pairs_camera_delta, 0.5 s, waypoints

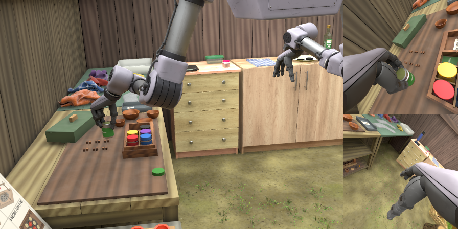R 497 -167 1567, 5 95 32, -32 -28 90, 96, tips 15 -12 123, 26 105 124, 5 106 125, -16 106 122, -40 102 103. L -248 40 1368, 5 95 30, 83 13 -55, 35, tips 15 -22 124, 23 -73 125, 5 -71 125, -12 -43 55, -28 -40 51. Base. Camera 600, -5 -95 -31

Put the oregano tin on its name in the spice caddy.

R: position x=+0 y=+0 z=+0 rotation rx=-0.1 ry=-0.1 rz=+0.1 thumb thumb_x=+0 thumb_y=+0 thumb_z=+0 | L: position x=+78 y=-27 z=+130 rotation rx=+0.5 ry=+5.2 rz=+1.8 grip=-15 thumb thumb_x=+4 thumb_y=-34 thumb_z=-12 index index_x=-2 index_y=+20 index_z=-6 middle middle_x=+0 middle_y=+17 middle_z=-6 ring ring_x=+0 ring_y=+1 ring_z=+1 little little_x=+0 little_y=+0 little_z=+0 | base forward=+0 left=+0 turn_left=+0.0
